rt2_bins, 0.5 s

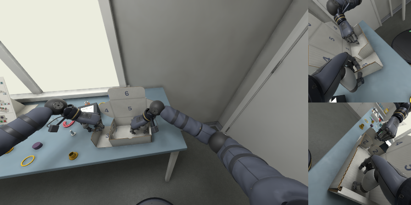R 490 44 17, 8 0 -100, 2 100 0, 28, tips 14 16 124, 15 75 125, 6 44 73, -10 40 65, -21 39 58. L 497 269 57, 1 0 -100, -11 99 0, 0, tips 17 -35 106, 20 -49 105, 7 -45 64, -10 -42 56, -22 -41 51. Base. Camera 132 -9 551, 76 -8 -65, -10 -99 0

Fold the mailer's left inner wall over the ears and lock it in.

0 128 128 128 128 128 128 176 128 128 128 128 128 128 128 128 128 128 128 128 128 128 128 129 102 166 129 117 128 255 129 126 128 129 131 127 128 129 127 128 127 127 128 128 128 128 128 128
